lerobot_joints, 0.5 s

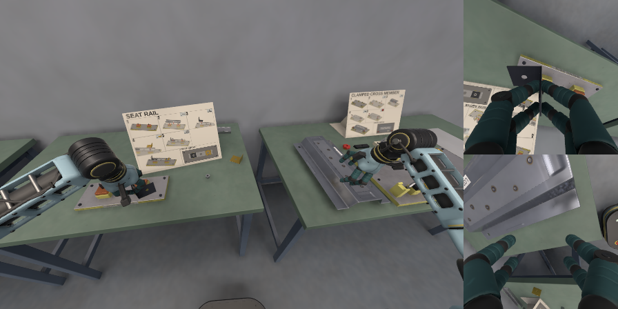R joints 16 60 3 93 -116 90 21, 504 -480 1010, 34 6 -94, -89 35 -30, 70, tips 19 -43 131, 19 43 131, -19 43 131, -19 -43 131. L joints 48 68 -47 126 58 -96 -15, 463 309 1037, 34 19 -92, -47 88 0, 0, tips 19 5 131, 19 -6 131, -19 -6 130, -19 6 130. Torso joints 765. Base. Camera 138 -6 1470, 73 -4 -68, -6 -100 0
{"right_j1.pos": 15.8, "right_j2.pos": 60.0, "right_j3.pos": 2.8, "right_j4.pos": 92.7, "right_j5.pos": -116.3, "right_j6.pos": 89.6, "right_j7.pos": 21.3, "right_grip.pos": 62, "right_thumb_x.pos": 18.6, "right_thumb_y.pos": -43.0, "right_thumb_z.pos": 130.9, "right_index_x.pos": 18.6, "right_index_y.pos": 43.0, "right_index_z.pos": 131.0, "right_middle_x.pos": -18.6, "right_middle_y.pos": 43.0, "right_middle_z.pos": 131.0, "right_ring_x.pos": -18.6, "right_ring_y.pos": -43.0, "right_ring_z.pos": 131.0, "left_j1.pos": 48.2, "left_j2.pos": 68.3, "left_j3.pos": -46.7, "left_j4.pos": 125.6, "left_j5.pos": 57.6, "left_j6.pos": -96.0, "left_j7.pos": -14.6, "left_grip.pos": 0, "left_thumb_x.pos": 18.7, "left_thumb_y.pos": 5.2, "left_thumb_z.pos": 130.6, "left_index_x.pos": 18.6, "left_index_y.pos": -6.1, "left_index_z.pos": 130.7, "left_middle_x.pos": -18.6, "left_middle_y.pos": -5.6, "left_middle_z.pos": 130.4, "left_ring_x.pos": -18.6, "left_ring_y.pos": 5.8, "left_ring_z.pos": 130.2, "t1.pos": 765.2, "forward.pos": 0.0, "left.pos": 0.0, "turn_left.pos": 0.0}

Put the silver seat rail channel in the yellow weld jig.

{"right_j1.pos": 14.9, "right_j2.pos": 60.2, "right_j3.pos": 3.7, "right_j4.pos": 93.1, "right_j5.pos": -116.1, "right_j6.pos": 89.5, "right_j7.pos": 21.2, "right_grip.pos": 63, "right_thumb_x.pos": 18.6, "right_thumb_y.pos": -43.1, "right_thumb_z.pos": 130.9, "right_index_x.pos": 18.6, "right_index_y.pos": 43.3, "right_index_z.pos": 131.0, "right_middle_x.pos": -18.6, "right_middle_y.pos": 43.3, "right_middle_z.pos": 131.0, "right_ring_x.pos": -18.6, "right_ring_y.pos": -43.3, "right_ring_z.pos": 131.0, "left_j1.pos": 48.3, "left_j2.pos": 68.5, "left_j3.pos": -46.6, "left_j4.pos": 126.2, "left_j5.pos": 57.7, "left_j6.pos": -96.3, "left_j7.pos": -14.2, "left_grip.pos": 0, "left_thumb_x.pos": 18.7, "left_thumb_y.pos": -23.0, "left_thumb_z.pos": 111.8, "left_index_x.pos": 18.6, "left_index_y.pos": 35.7, "left_index_z.pos": 89.4, "left_middle_x.pos": -18.6, "left_middle_y.pos": 34.3, "left_middle_z.pos": 93.4, "left_ring_x.pos": -18.6, "left_ring_y.pos": -34.1, "left_ring_z.pos": 94.2, "t1.pos": 765.2, "forward.pos": 95.2, "left.pos": 93.4, "turn_left.pos": 11.4}
